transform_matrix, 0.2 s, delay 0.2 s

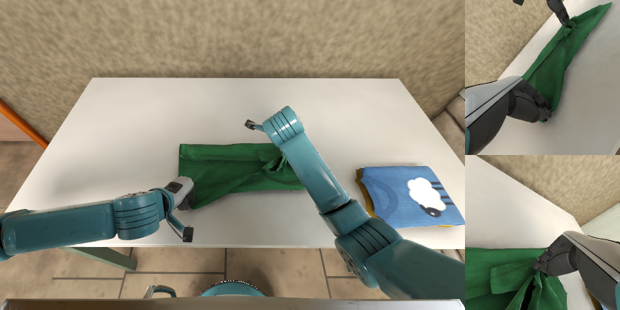R 532 -166 838, -1 0 -100, 74 -67 0, 0, tips 12 48 122, 21 43 123, 2 51 127. L 363 122 816, 1 0 -100, -97 24 -1, 0, tips 14 -41 125, 22 -52 126, 5 -42 123. Base. Head 0 54. Camera 137 0 1362, 58 0 -81, 0 -100 0
right matrix: 0.669 0.744 -0.006 0.532 0.744 -0.669 -0.001 -0.166 -0.004 -0.004 -1.000 0.838; gripper: 0.000; thumb: 0.012 0.048 0.122; index: 0.021 0.043 0.123; middle: 0.002 0.051 0.127
left matrix: -0.244 -0.970 0.005 0.363 -0.970 0.244 -0.001 0.122 0.000 -0.005 -1.000 0.816; gripper: 0.000; thumb: 0.014 -0.041 0.125; index: 0.022 -0.052 0.126; middle: 0.005 -0.042 0.123
base: 0.000 0.000 0.000
head: 0.001 0.950

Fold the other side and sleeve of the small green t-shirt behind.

right matrix: 0.669 0.743 -0.006 0.533 0.743 -0.669 -0.001 -0.166 -0.004 -0.004 -1.000 0.837; thumb: 0.019 0.077 0.106; index: 0.017 0.025 0.113; middle: 0.005 0.037 0.119
left matrix: -0.239 -0.971 0.002 0.363 -0.971 0.239 0.000 0.123 0.000 -0.002 -1.000 0.815; thumb: 0.020 -0.078 0.105; index: 0.019 -0.027 0.113; middle: 0.005 -0.035 0.119
